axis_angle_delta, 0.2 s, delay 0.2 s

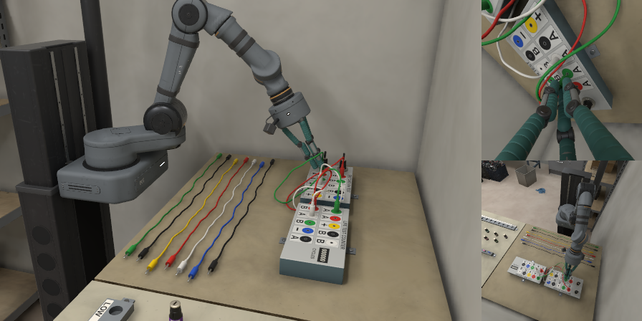R 610 147 908, 52 0 -86, -85 -9 -51, 8. Base. Camera 670 -971 1340, -23 90 -36, 97 25 1

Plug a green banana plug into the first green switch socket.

position: 0.0 0.0 -0.4; gripper: 0.0
